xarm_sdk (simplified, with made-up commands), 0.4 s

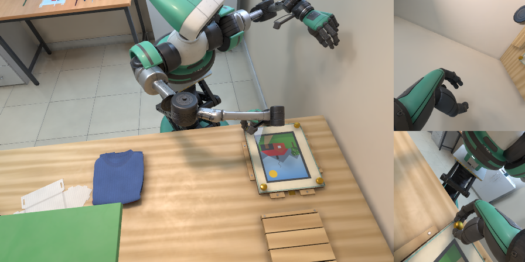R 483 28 39, 0 -1 -100, -100 5 0, 16, tips 14 30 124, 23 59 124, 6 63 125, -10 43 56, -22 42 51. L 504 366 331, 72 24 -65, -68 42 -60, 43, tips 15 -18 125, 24 -76 125, 6 -76 125, -10 -41 66, -21 -39 60. Base. Camera 877 -461 922, -49 28 -82, 58 82 -6
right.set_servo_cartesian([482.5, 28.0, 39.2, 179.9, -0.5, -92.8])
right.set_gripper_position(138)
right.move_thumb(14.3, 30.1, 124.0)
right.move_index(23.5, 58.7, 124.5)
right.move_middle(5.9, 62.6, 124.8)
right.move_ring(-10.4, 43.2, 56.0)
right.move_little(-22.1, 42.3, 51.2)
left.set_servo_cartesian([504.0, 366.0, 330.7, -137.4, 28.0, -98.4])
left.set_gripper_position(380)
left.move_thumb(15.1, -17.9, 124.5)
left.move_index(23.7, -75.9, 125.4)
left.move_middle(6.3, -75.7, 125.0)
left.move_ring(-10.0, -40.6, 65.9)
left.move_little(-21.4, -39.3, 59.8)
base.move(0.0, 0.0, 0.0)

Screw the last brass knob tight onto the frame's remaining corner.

right.set_servo_cartesian([481.5, 30.6, 38.4, 180.0, -0.1, -145.9])
right.set_gripper_position(7)
right.move_thumb(15.5, 49.1, 117.8)
right.move_index(22.3, 51.9, 122.1)
right.move_middle(5.3, 51.4, 120.5)
right.move_ring(-10.6, 43.5, 55.8)
right.move_little(-21.5, 41.4, 51.6)
left.set_servo_cartesian([504.5, 366.4, 329.9, -137.5, 28.0, -98.4])
left.set_gripper_position(383)
left.move_thumb(14.6, -17.3, 125.0)
left.move_index(23.7, -75.9, 125.3)
left.move_middle(6.4, -75.8, 125.0)
left.move_ring(-10.0, -40.6, 66.0)
left.move_little(-21.2, -39.4, 59.9)
